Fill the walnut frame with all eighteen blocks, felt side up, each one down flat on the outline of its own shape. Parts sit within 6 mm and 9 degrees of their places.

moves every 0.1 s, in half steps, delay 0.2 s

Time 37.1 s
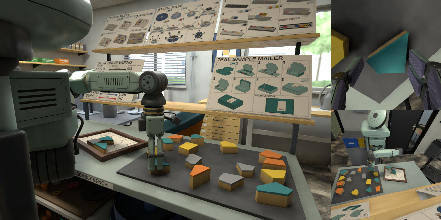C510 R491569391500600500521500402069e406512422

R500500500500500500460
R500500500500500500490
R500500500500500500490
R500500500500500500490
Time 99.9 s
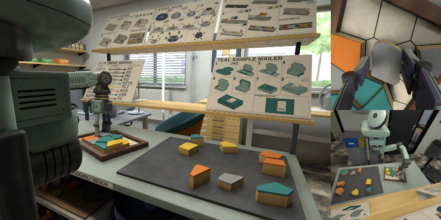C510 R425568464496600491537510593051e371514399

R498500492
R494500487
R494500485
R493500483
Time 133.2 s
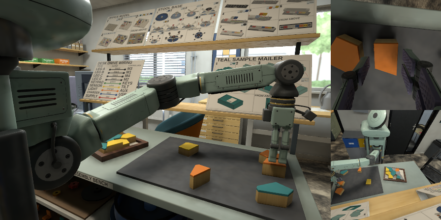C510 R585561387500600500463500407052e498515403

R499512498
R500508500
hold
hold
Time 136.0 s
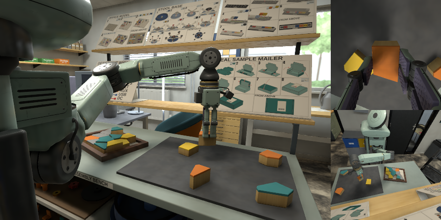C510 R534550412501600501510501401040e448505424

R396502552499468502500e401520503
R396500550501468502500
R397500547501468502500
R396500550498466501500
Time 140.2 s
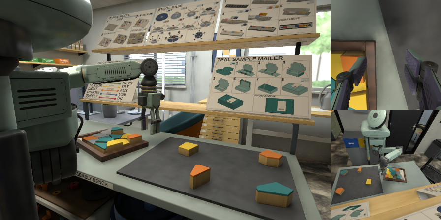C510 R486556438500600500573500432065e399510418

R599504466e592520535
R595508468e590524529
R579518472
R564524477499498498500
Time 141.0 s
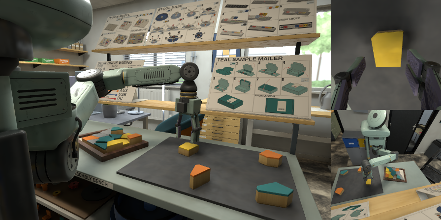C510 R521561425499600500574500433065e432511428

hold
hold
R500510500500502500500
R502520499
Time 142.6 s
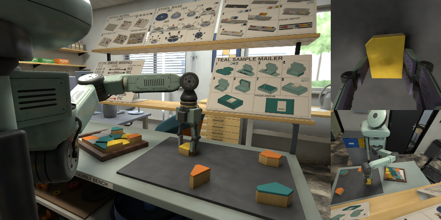C510 R522568425500600501574500432052e431514429

R477440507500512500500
R454428514500518500500
R428438524500528500500
R409460529498536501500
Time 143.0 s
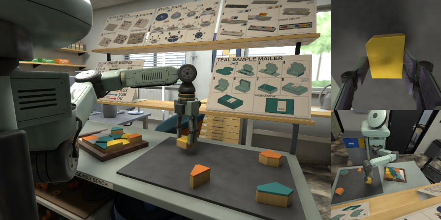C510 R518559426500600501569500428052e430512428

R397482533499540502500
R393494532501542502500e411538489
R391498533501544502500e405524476
R393500534499542502500e408506463
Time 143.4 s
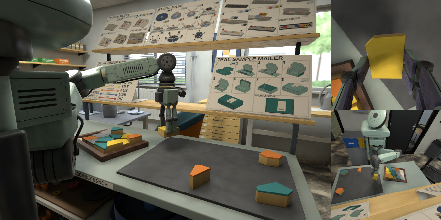C510 R498551433501600501547500412052e413512425

R393500534499542502500e411496453
R391502533500544500500e414500449
R393500532500544500500e421498446
R395500531501542502500e432500447
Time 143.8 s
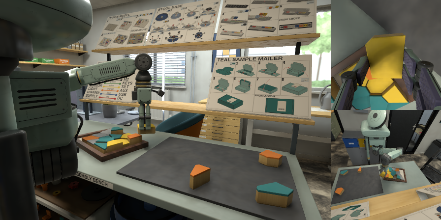C510 R475551440501600500517500401052e393515418

R393500534501542502500e438498445
R395500533501544502500e444500446
R391500533501544502500e450496444
R393500532500544500500e455498447
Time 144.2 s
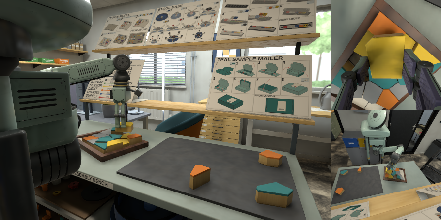C510 R452551447501600500485500401052e377516406

R395498533500542500500e465494452
R393502534501544502500e469494453
R396506531501540502500e473508464
R399510532501538502500e476508469
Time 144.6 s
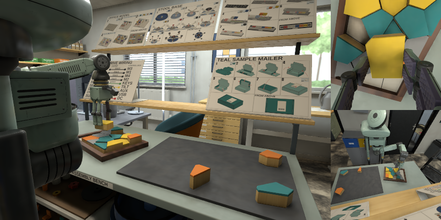C510 R428551454501600500454500411052e367516394

R410522529501530502500e481502470
R431530521501522502500e485506477
R462532511501514502500
R485530506
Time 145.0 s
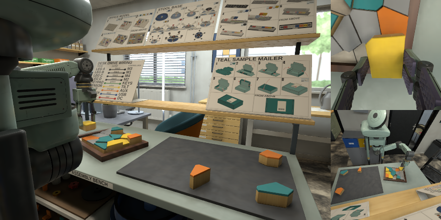C510 R408555460500600500434500425052e362517387

R499520502500502500500
R500508500
hold
hold
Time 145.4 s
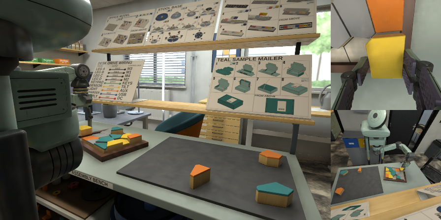C510 R404560462500600500430500428052e360520386

hold
R502504499
R501510498500498500500
R501520498
R500526500
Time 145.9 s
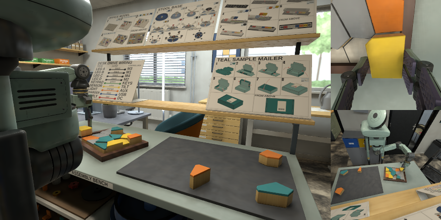C510 R404561461500600500430500428052e360520385

R500526500
R500520500
R500514500
R500508500
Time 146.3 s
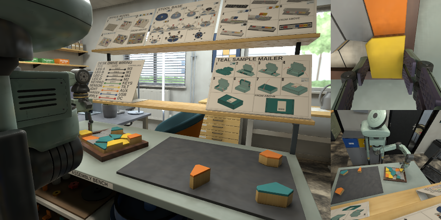C510 R404566461500600500431500428052e359522385

R500504500
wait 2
R500502500500500500510
R500502500500500500505
hold
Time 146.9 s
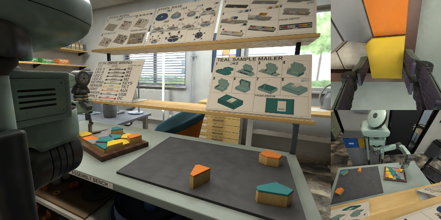C510 R404567461500600500431500428052e359523385

hold
R500490500
R500474500
R510460491
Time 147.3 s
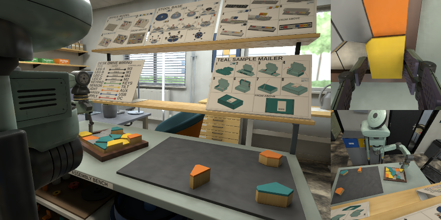C510 R404568461500600500431500428058e359523385

R527450477
R551456462500500500522
R572472447
R586486437500498500500
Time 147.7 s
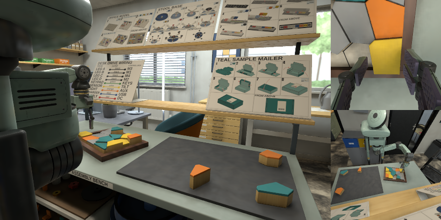C510 R407560459500600500431500428058e360519385

R589494434
R588498432e514474504
R588502432498498499500
R591502433498496499500
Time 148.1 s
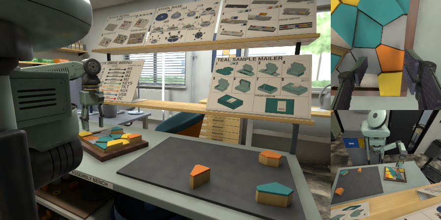C510 R424556446500600501431500427060e361515384

R591500433
R591500433499498498500e530498543
R590500431499498498500e534500550
R591502433499498498500e544488550
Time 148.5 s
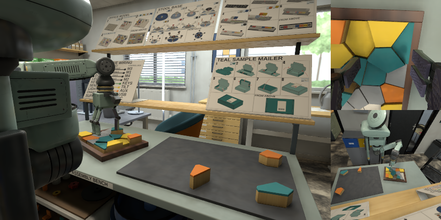C510 R443556432499600500433500426080e366508388

R591500433499498498500e553494559
R592500431498498499500e564510575
R591500433498498499500e574506574
R593502433499498498500e586500570
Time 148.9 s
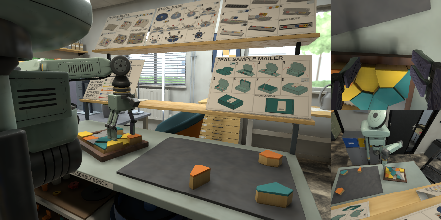C510 R463556417500600501434500425080e375507399

R593500433499496498500e597500567
R589500434e607506564
R590500431e619512563
R590500431499498498500e625506548
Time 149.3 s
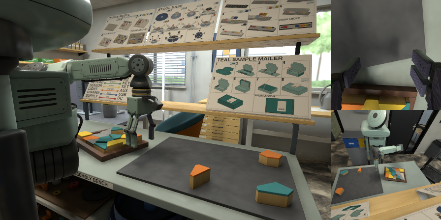C510 R482556403500600501436500423080e394507414

R591500433e625502536
R589502434499498498500e626500523
R591502433e632508515
R582506438499498498500e621516508
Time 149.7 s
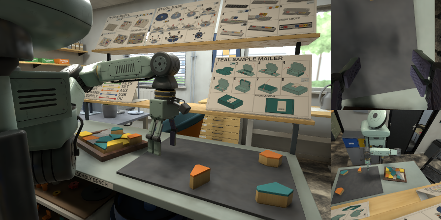C510 R501556388500600501437500422080e420508425

R574510447
R553516461
R526520482
R508518493
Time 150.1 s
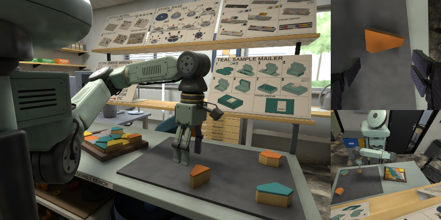C510 R519557374500600500438500422080e446509426

R504510499
R502502499500500500500
hold
hold
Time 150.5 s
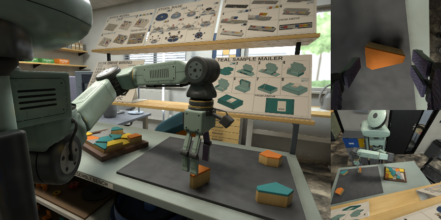C510 R523560372500600500438500422080e451509425

R499510502
R499520502
R499524502
R500520500
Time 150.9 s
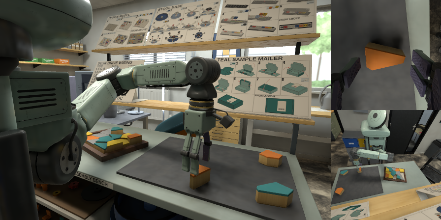C510 R523561372500600500438500422080e451509425

R500514500
R500508500500500500460
R500504500498500501460
R500502500498500501460
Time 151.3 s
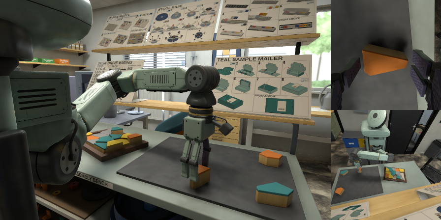C510 R523565372500600500438500422080e451511426

R500500500500500500460
R500500500502500499460
R500500500500500500490
R500498500500500500490
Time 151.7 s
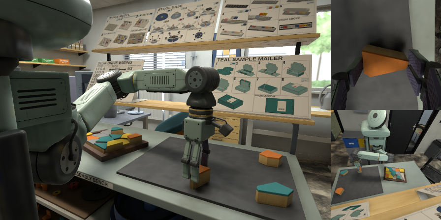C510 R523566372500600500438500421068e451511426

R498484501500498500490
R497466503500494500500
R486444517500484500500
R472430533500472500500
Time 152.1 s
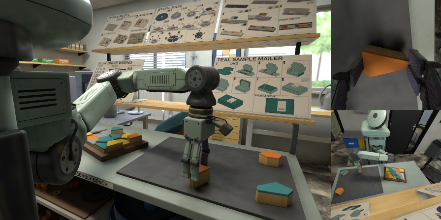C510 R523565372500600500438500421068e451511426

R451438554500458500500
R437456569500446500500
R431478577500436500500
R430492579501430502500
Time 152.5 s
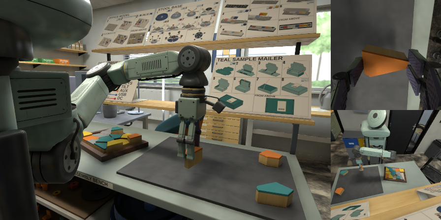C510 R517552379500600500456500410068e440505425

R428498582501426502500
R428500582501426502500e403504477
R428500582501426502500e415530488
R426500582501426502500e420528482
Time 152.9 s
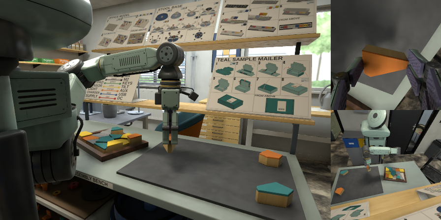C510 R501549396501600500505500400068e416503422

R428502582501426502500
R428500580501426502500
R426500582501424502500
R428500582502426499500
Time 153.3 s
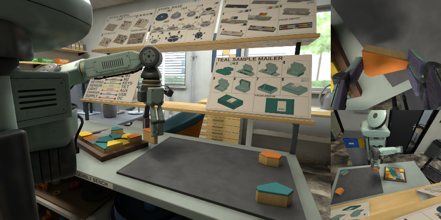C510 R486549414500600499557499418068e398508417

R428500582502426501500
R426498582501426502500
R428500580500426500500
R426500582502424499500e476496474
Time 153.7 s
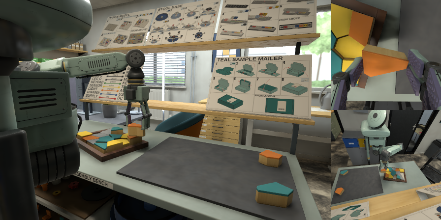C510 R470549431500600500592500462068e385506407

R430500581502428501500e482518495
R428500582501426502500e487518500
R430500579501428502500e494502495
R428500582501426502500
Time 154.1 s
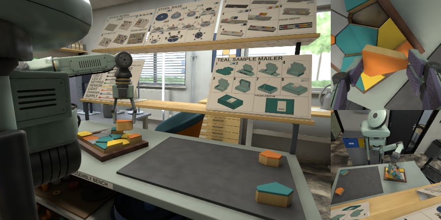C510 R454549449501600500598499517068e379506402

R430500581502434501500
R430500581502440501500
R430504581502450499500
R437510575502464499500
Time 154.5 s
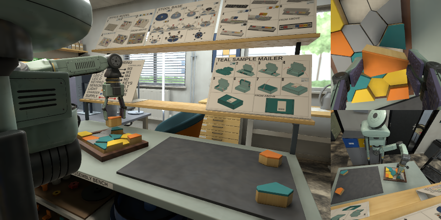C510 R439549467500600499576500565068e379506402

R449522561502476501500
R466532541502488501500
R485534521
R498530507500500500500
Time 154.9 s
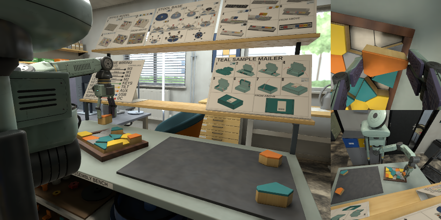C510 R425551482501600500553500585068e381508405

R502518499
R502508499
hold
hold
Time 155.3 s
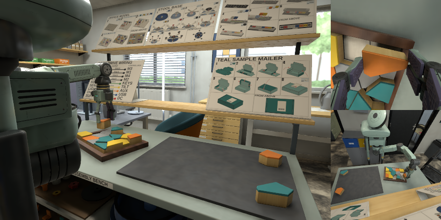C510 R423557485500600500551500586068e380511406

hold
R500504500
R500510500501500502500
R500520500
R502526499
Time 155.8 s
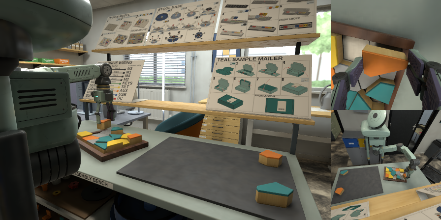C510 R423558485500600500551500586068e380511406

R500526500
R500520500
R500512500
R500508500
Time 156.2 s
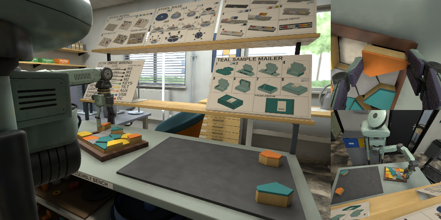C510 R423563485499600500551500586068e379513406

hold
hold
R500502500500500500510
R500502500500500500505
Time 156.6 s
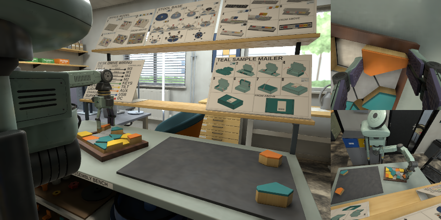C510 R423565485499600500551500586068e379514407

hold
hold
R500496500
R500484500
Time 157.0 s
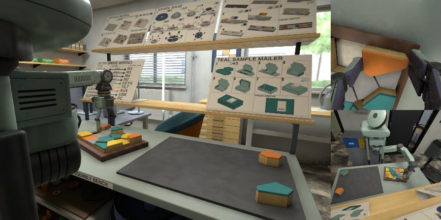C510 R423565485499600500551500586073e379514407

R503468497
R520462482500502500500
R541468463500504500524
R563480444500506500500
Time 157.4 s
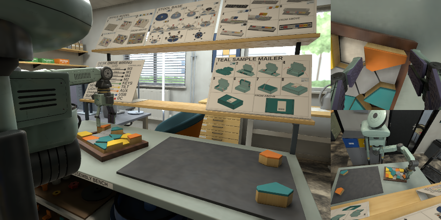C510 R423561484499600500551500586073e379512406

R576488432500508500500
R580496426498510499500e498492494
R582498425498514499500e498518509
R582500425498516501500e505520515
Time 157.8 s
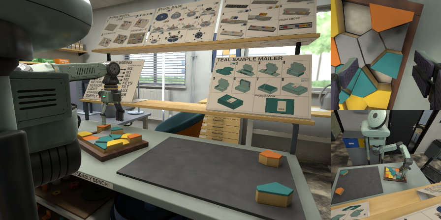C510 R437557472499600501556500583089e379507403

R582500425500518500500e513506515
R580500426499520498500
R582500425498522499500
R581500428498520499500
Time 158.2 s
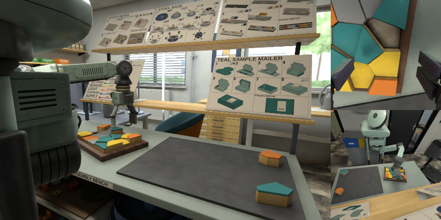C510 R455556455499600501566500575097e380509405

R583500427498520499500e537506533
R580500426498520501500e542522544
R582502425500520500500e552512541
R582502425499520498500
